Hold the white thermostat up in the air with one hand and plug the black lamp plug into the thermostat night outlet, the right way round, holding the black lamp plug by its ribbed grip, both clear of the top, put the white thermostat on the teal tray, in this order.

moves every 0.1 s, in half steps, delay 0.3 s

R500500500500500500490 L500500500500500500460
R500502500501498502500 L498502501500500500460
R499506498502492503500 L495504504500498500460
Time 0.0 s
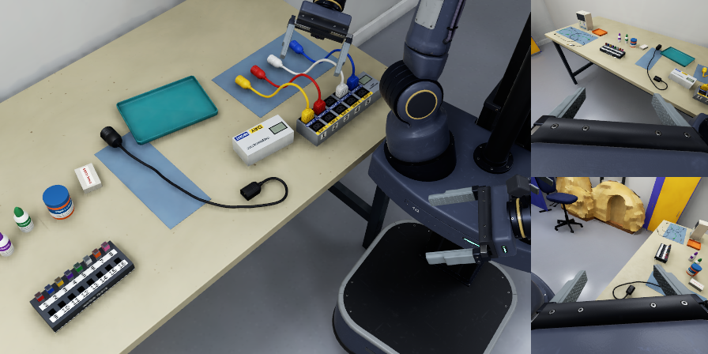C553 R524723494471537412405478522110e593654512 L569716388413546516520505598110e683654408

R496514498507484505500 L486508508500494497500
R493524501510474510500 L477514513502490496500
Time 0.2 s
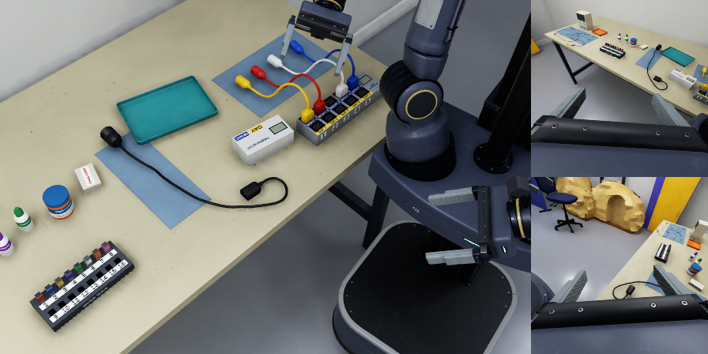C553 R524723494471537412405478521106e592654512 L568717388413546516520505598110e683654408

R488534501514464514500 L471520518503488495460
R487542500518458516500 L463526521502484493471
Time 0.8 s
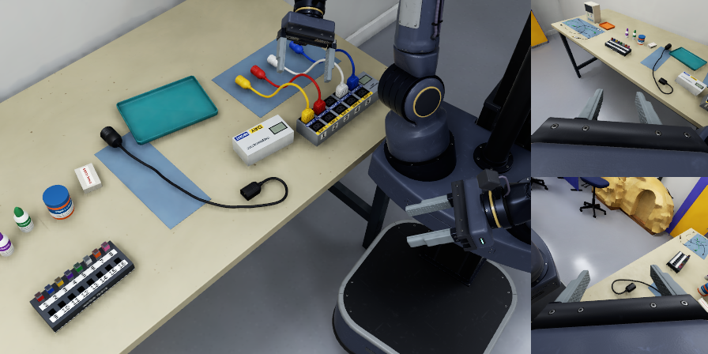C553 R521732494495547412407466487100e576653514 L560722393414550506509503600052e678653405

R484548505520450520500e414520440 L447534529504476492500
R486550508520450520500 L448536534504476492500
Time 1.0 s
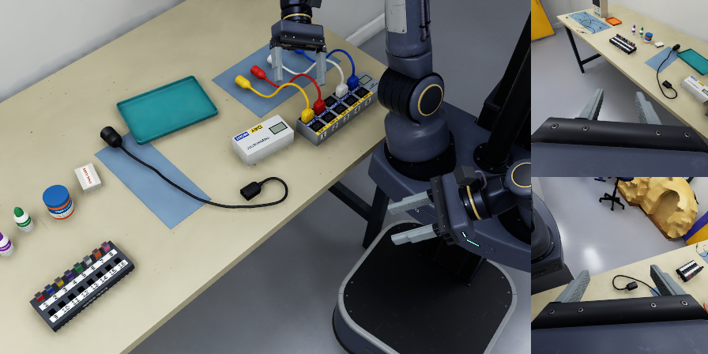C553 R518739495511556418417460461100e555654504 L552728398416555498499501600052e667653399

R485550507520448520500 L446536535504476492500
R481548508520450520500 L446536532504476489500
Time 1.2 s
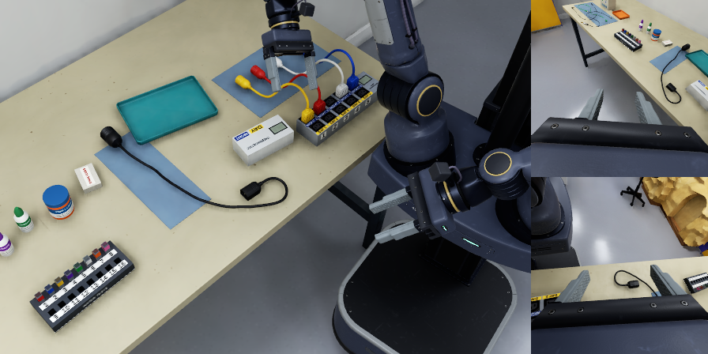C553 R517743495520561423426458448100e549655499 L547731400418557493492500600052e663654397

R481548508520450520500 L448536534504476489500
R482548509522450521500 L449538535503478490500
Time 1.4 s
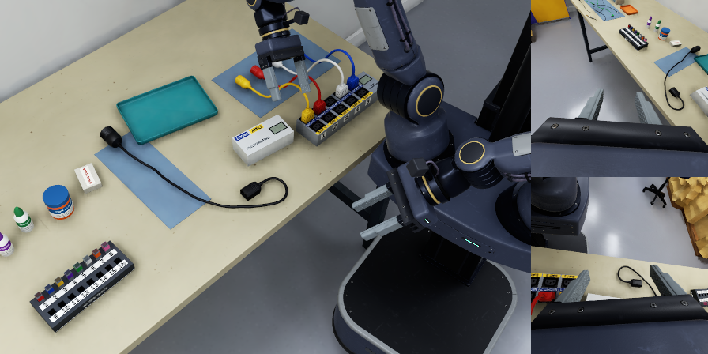C553 R515748496529569433441458431100e543657495 L541735403421560487482498598052e652655394

R480548510522450521500 L447538537504478492500
R477546510523448520500 L446538535504476492500
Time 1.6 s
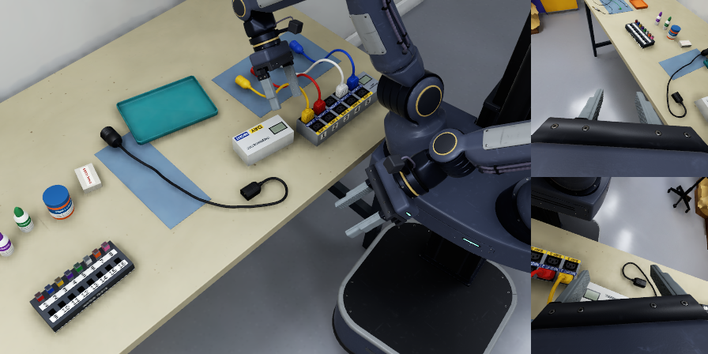C553 R512755497537577448464461415100e537659490 L533740408426564479471498596052e635657395

R477546510522450518500 L449536532503476490500
R475546510522448521500 L449536535504476489500
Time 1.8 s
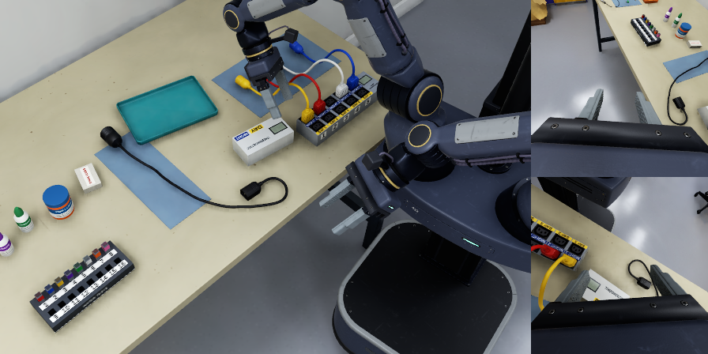C553 R510760498539583459479465409100e537660489 L529744411430567475465498594052e630659396

R476544511520450520500 L452534533504478492500
R476544509520450520500e491508463 L458532531502482493500
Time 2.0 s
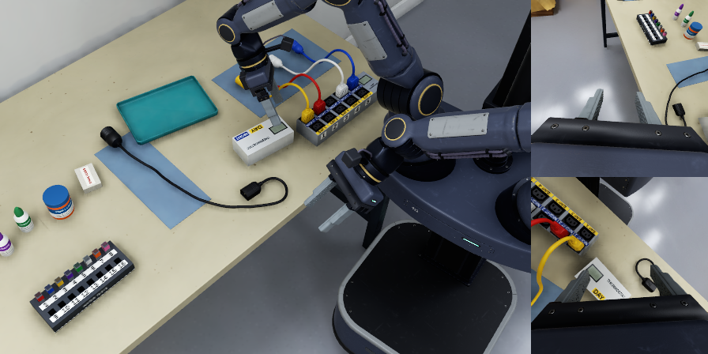C553 R507765499539588474500472404100e535661486 L522748415435570470456498590052e620662399

R476540509518454519500e491508463 L466526524502484493500
R479532506515462516500e495508471 L472520519503486495500
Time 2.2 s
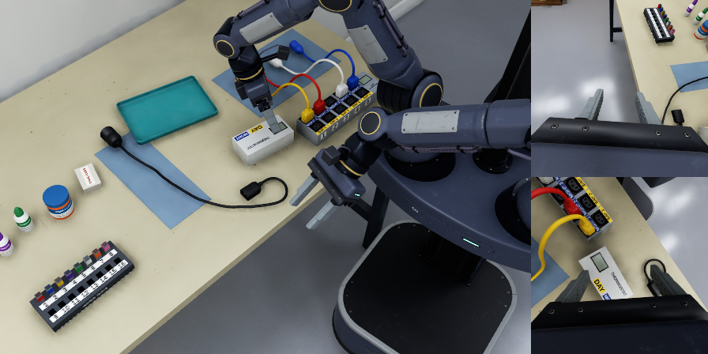C553 R503771500535593492525482405100e534662481 L515753419442573464447499585052e606669405

R485522504511472511500 L480512516503490498500
R492514503508482507500 L487508510502494499500
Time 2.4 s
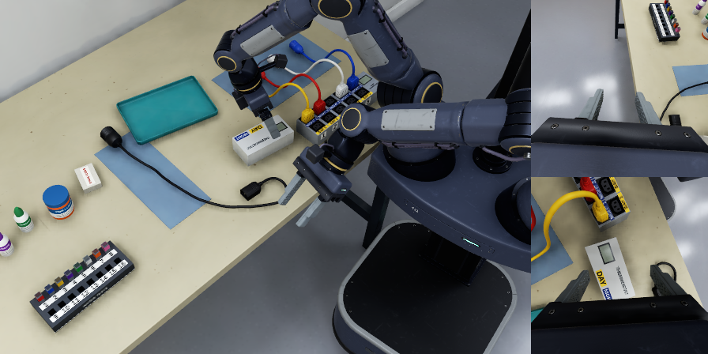C553 R500776501529596504543491410100e533663477 L511757422447575461441500581052e600674408

R497506502504490505500 L497502505
L500500503
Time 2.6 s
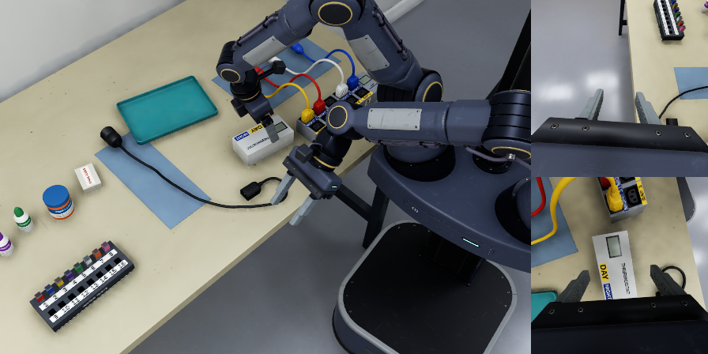C553 R498779501524596512554497416100e532663475 L508759424449577460438500578052e597677411

R503498500501500502500
hold
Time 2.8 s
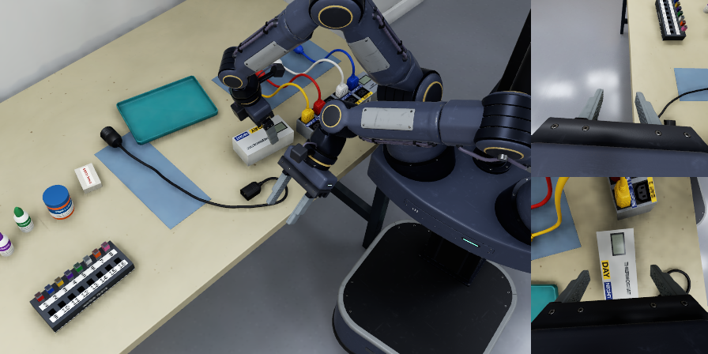C553 R498780502522596514557499418100e532664474 L507759424450577460437500578052e596677411

hold
hold
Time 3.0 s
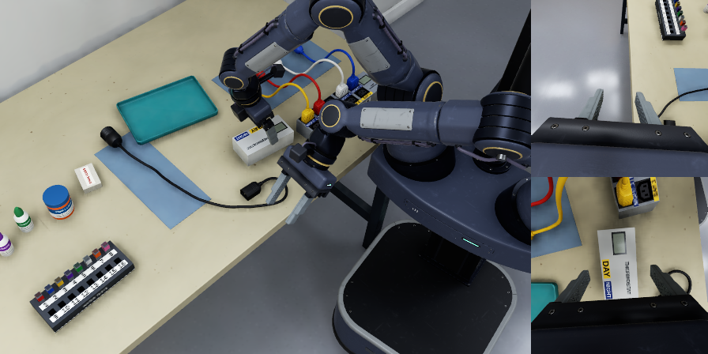C553 R498780502521597515557500418100e532664474 L507759425450577460437500578052e596678411

hold
R504498502 L506496501
hold
R504496502
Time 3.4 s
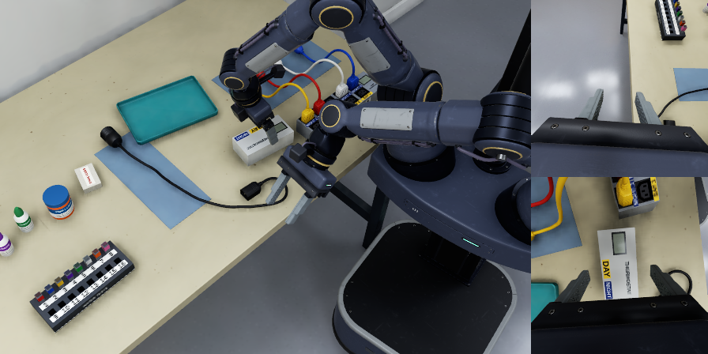C553 R498780502521597515557500418100e532664474 L507759425450577460437500578052e596678411

hold
hold
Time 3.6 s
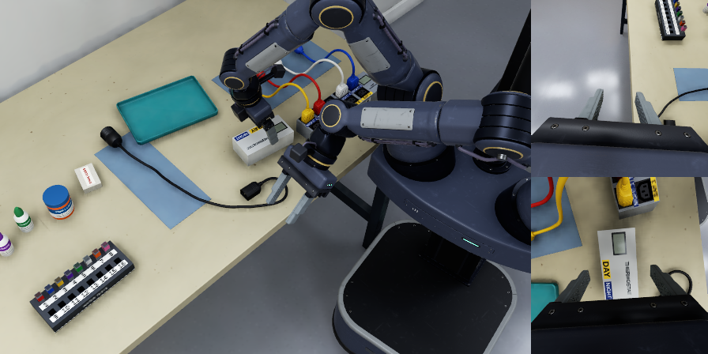C553 R498780502521597515557500418100e532663474 L508759425450577460437500578052e596677411

R506512501
R507526502
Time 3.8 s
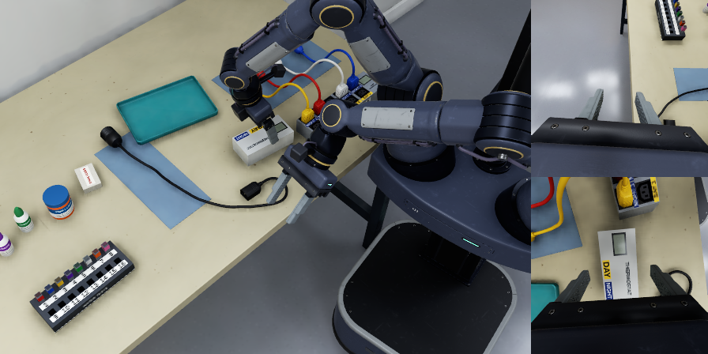C553 R498780502521597515557500418100e533663474 L508759425450577460437500578052e596677411

R508544504
R509554505
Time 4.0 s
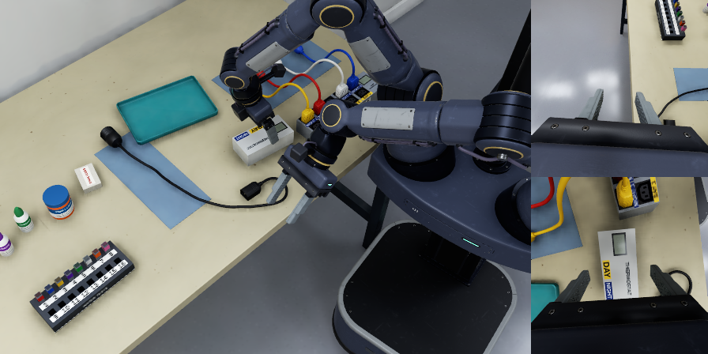C553 R498781502521597515557500418100e532664474 L508759425450577460437500578052e596677411

R509554505
R508544504
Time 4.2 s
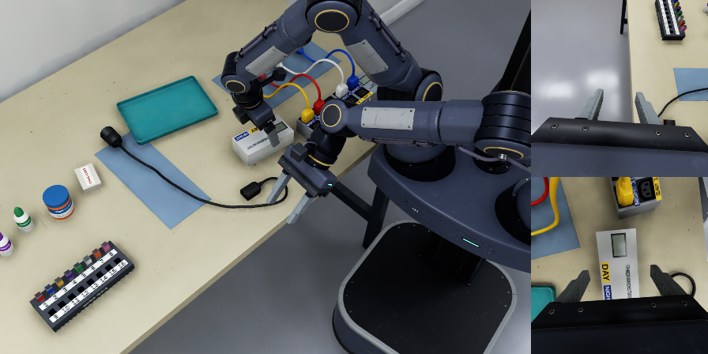C553 R499784502521597515557500418100e531665474 L508759425450577460437500578052e596677411

R507528502
R504514502
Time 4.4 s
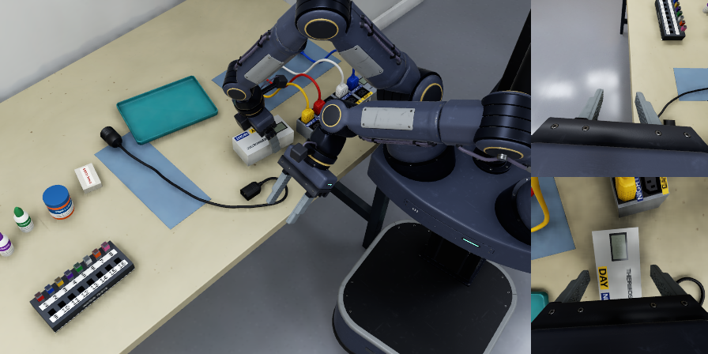C553 R499791503521596515557500418100e526668473 L507759425450577460437500578052e596677411

hold
hold
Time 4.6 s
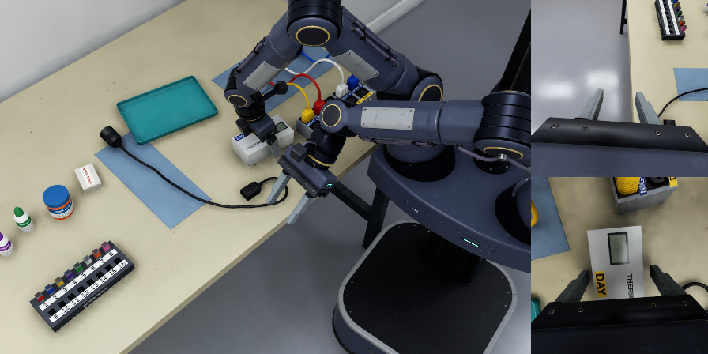C553 R500796503521596515557500418100e522672472 L507759425450577460437500578052e596677411

R503498500500502500460
R503498500500502500460
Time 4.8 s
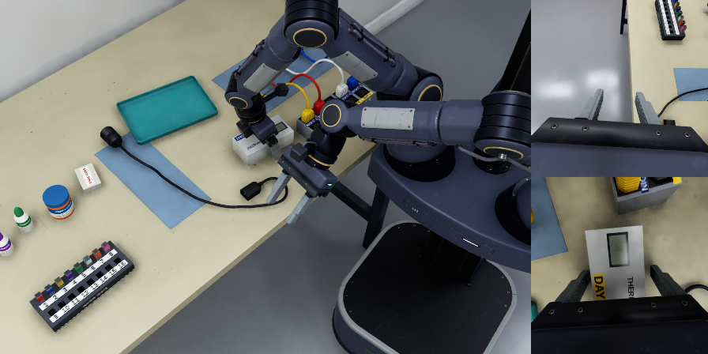C553 R500797503521597515557500418100e521673472 L508759425450577460437500578052e596677411

R503498500500500500460
hold
R503498500500500500460
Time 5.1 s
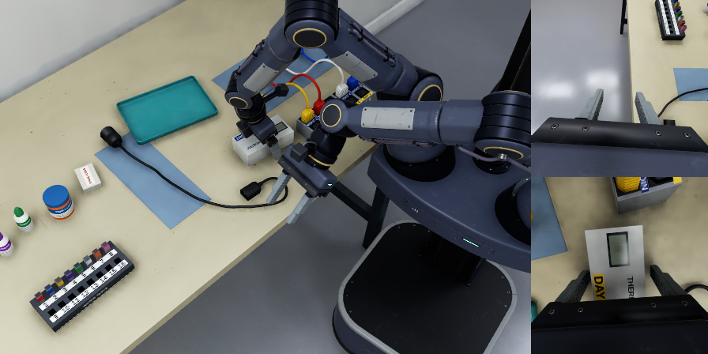C553 R500797503522597515557500418100e521673472 L508759425450577460437500578052e596677411

R503498500498500501460
R503498500498500501490
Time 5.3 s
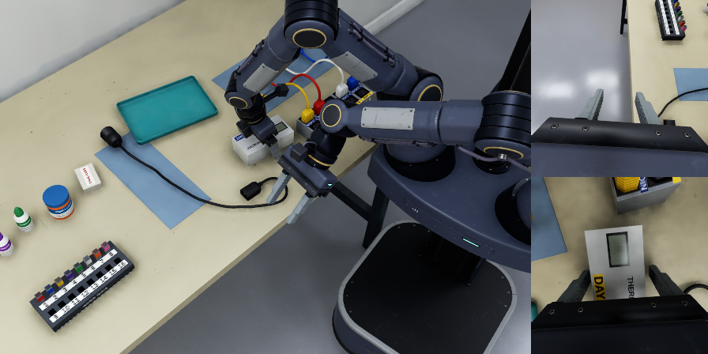C553 R500797503522596515557500418089e521673472 L508759425450577460437500578052e596677411

R503498500500500500490
R502498499500500500490
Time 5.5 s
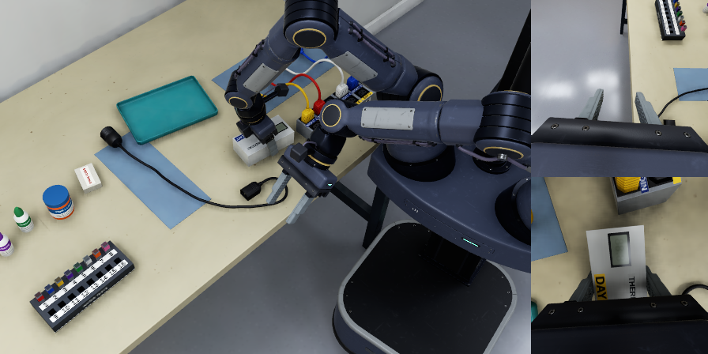C553 R500797504522597515557500418071e521673473 L507759425450577460437500578052e596677411

hold
hold
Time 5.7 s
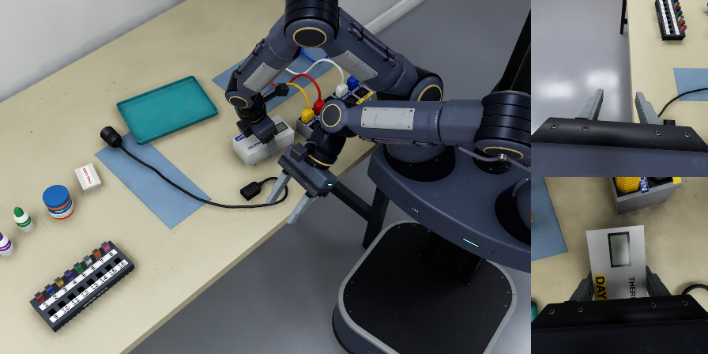C553 R500797504521597515557500418071e521673472 L508759425450577460437500578052e596677411

hold
hold
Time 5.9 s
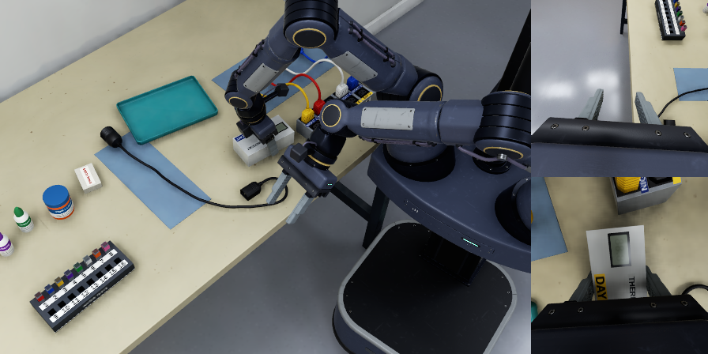C553 R500797503522597515557500418071e521673472 L507759425450577460437500578052e596677411

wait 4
Le494508489
Le488522469
Le482534455
Le480542449
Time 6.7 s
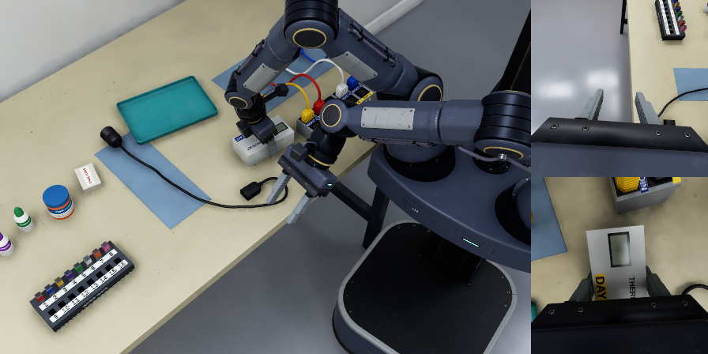C553 R500797503522597515557500418071e521673472 L508759425450577460437500578052e596677411

Le480546452
Le480552455
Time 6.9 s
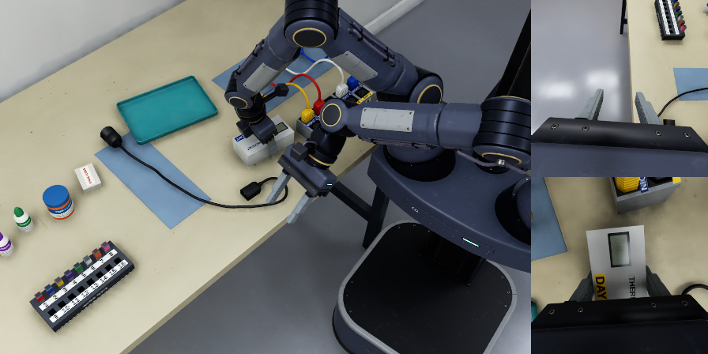C553 R500797503522597515557500418071e521673472 L508759425450577460437500578052e595679408

Le481556459
Le481558464
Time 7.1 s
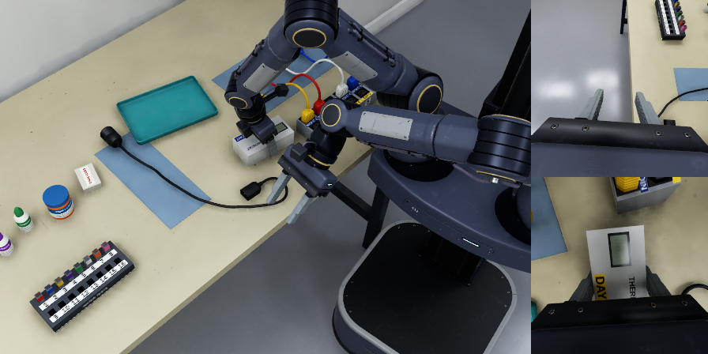C553 R500797503522597515557500418071e521673472 L508759425450577460437500578052e592686400

Le481562466
Le481564472
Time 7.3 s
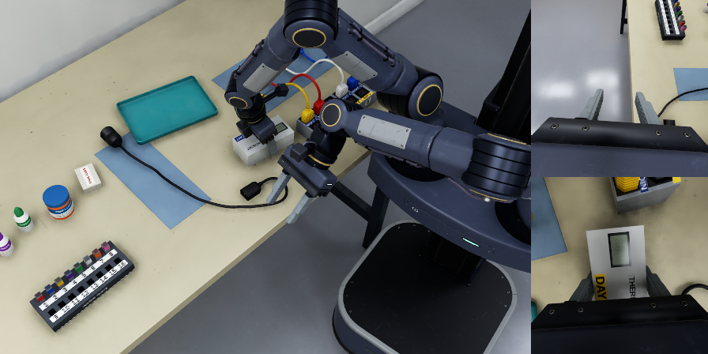C553 R500797503522597515557500418071e521673472 L508759425450577460437500578052e591689397

Le481568476
R502494499 Le484564482
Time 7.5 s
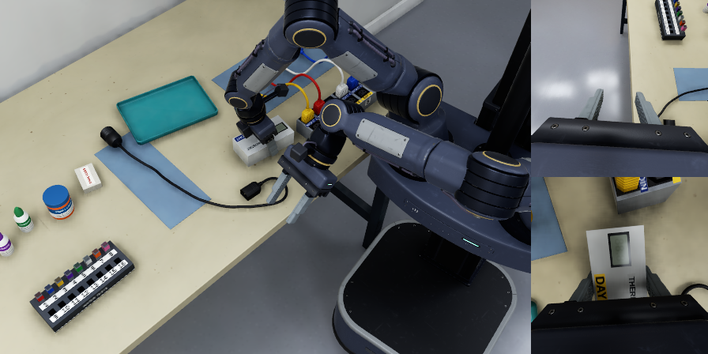C553 R500797503522597515557500418071e521673472 L508759425450577460437500578052e589698391

R499486498500504500500 L502500503
R498476497500508500500 L502502506
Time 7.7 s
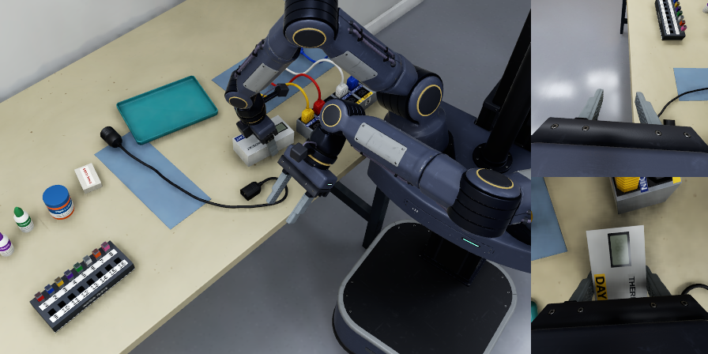C553 R500797503521597515557500418071e521673472 L508759425450577460437500578052e588702390

R495466494500516500500 L500504513
R489456489500524500500 L499508518
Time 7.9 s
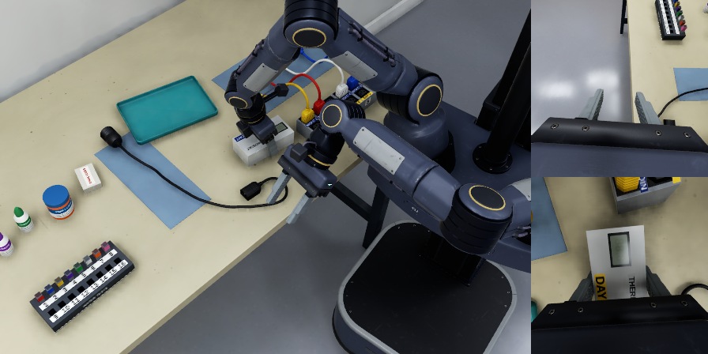C553 R500796503522597514556500417071e522672472 L507759425450577460437500578052e586710387

R482454484500534500500 L499510524
R480460480500544500500e506498488 L499512528
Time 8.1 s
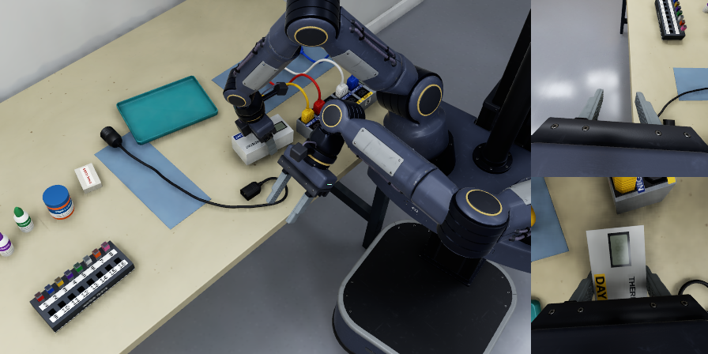C553 R499794503522597514554500416071e522671472 L507759425450577460437500578052e586710388

R473470478500552500500e495508484 L497514535
R470482475500554500500 L496516537499498498500
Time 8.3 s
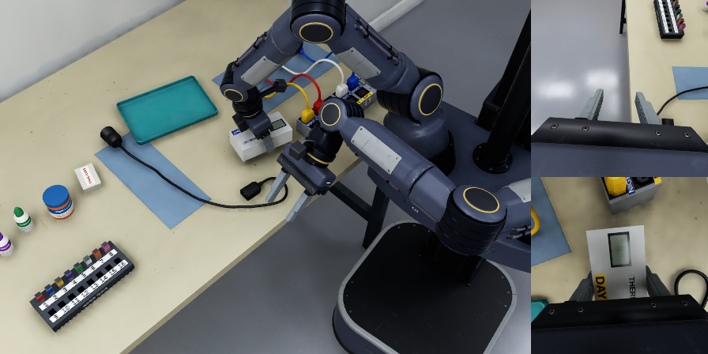C553 R498790502523597512546500411071e525669472 L507760427450577460437500578052e585710389

R469486474500556500500 L495520545
R469486474498558501500 L494520548502500499500
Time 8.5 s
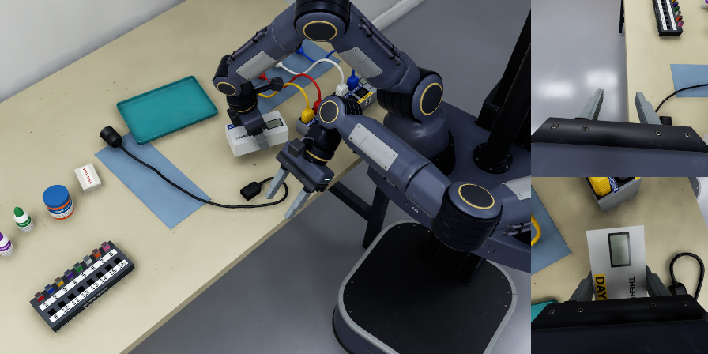C553 R495785499525597507526500403071e525669470 L506762431450577460437500578052e582711393

R467486475498558501500 L494522551
R467488475500556500500 L494522551
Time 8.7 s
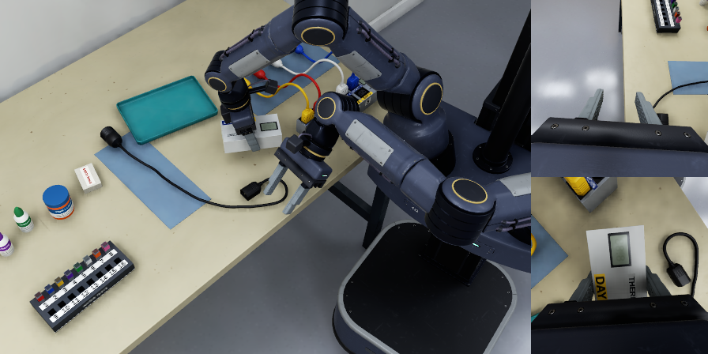C553 R492784497526597503511500401071e525670470 L506764434451577459437500577052e581712395

R466488473500558500500 L492522552e484524548
R466488473500558500500 L494522551
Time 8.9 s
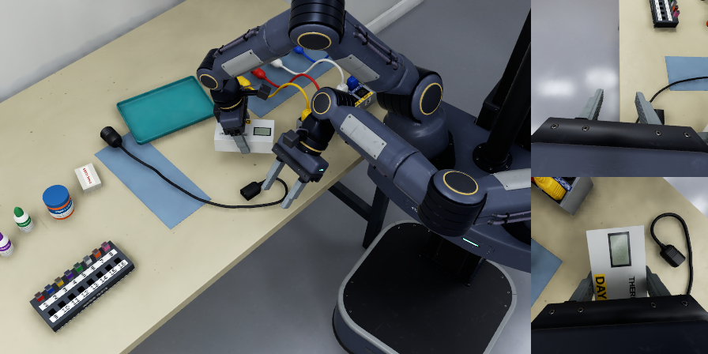C553 R488782494526597497488500401071e523671469 L505766440451577460436500577052e579713400

R466488473500558500500e489514486 L495522552502500499500
R467488475498556501500e490512485 L494522551
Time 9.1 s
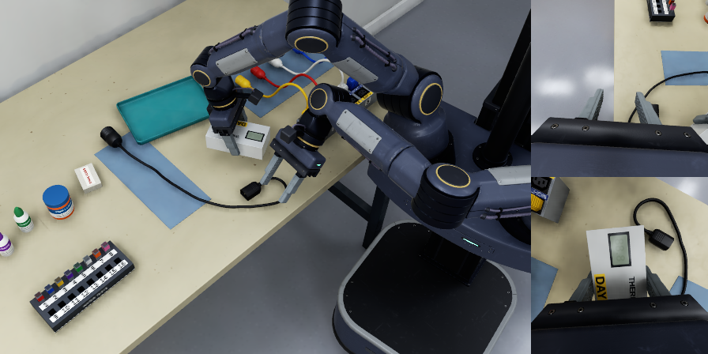C553 R484781491525596491467500406071e522673468 L504769445452578460437500577052e578715405

R466488476498556501500 L494522551
R467488478500556500500 L494520548
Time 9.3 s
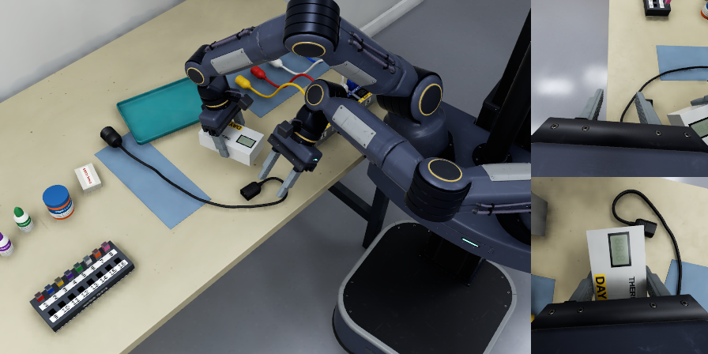C553 R479780487522596485442500418071e521675466 L503772452452578460437500577052e575719413

R466486476500558500500 L495518542500500500500
R466486476500558500500 L497516538
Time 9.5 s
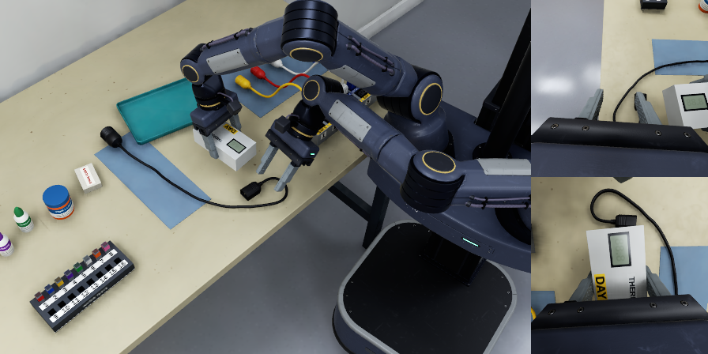C553 R476779485518596481429500429071e520675465 L502774456452578460436500577052e575719416

R466486476500556500500 L498514532e497528538
R470488478498550501500 L498510527e498534527
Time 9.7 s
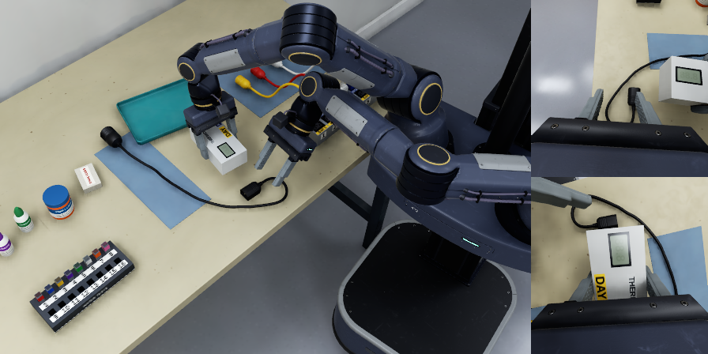C553 R472778482514596478416500446071e520676464 L501777462452578460436500577052e574721422

R474490483498544501500 L499510521e499530524
R480490488500534500500 L498504517501500502500e501518517
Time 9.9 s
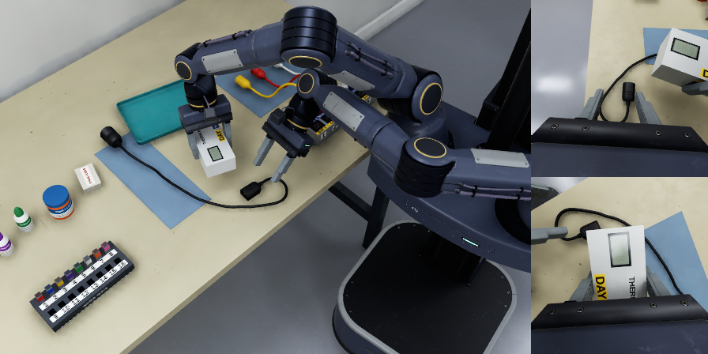C553 R468777480509596475406500467071e520677462 L500779466453578460436501577052e574723427

R488492491501524502500 L500504513e500516516
R493494495501514502500 L503502508e499512511
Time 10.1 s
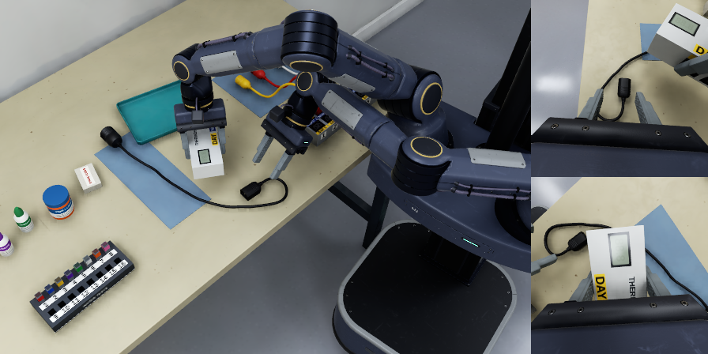C553 R464776477503596473400500490071e520677460 L499780470453578460436501577052e574728431

L502498503500500500500
hold
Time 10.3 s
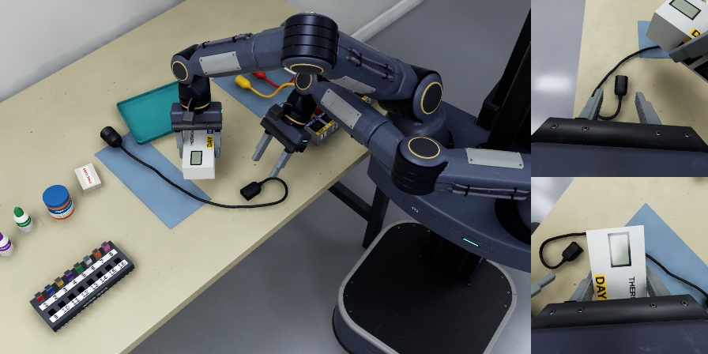C553 R462776476500596473400500500071e520678459 L499781471452578460436500577052e574729432

hold
hold
